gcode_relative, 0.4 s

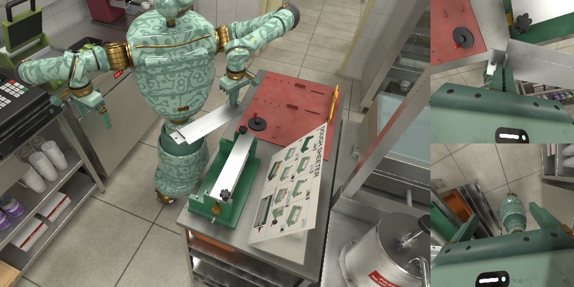R 359 -358 1140, 0 0 -100, -77 -64 0, 110. L 409 151 1124, 0 2 -100, 33 -94 -1, 4. Base. Camera 1132 -193 1780, -62 23 -75, 33 94 1

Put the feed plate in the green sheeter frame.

T2 G91 G1 X30.5 Y-61.8 Z-57.1 A0.0 B0.5 C19.0 S0.0
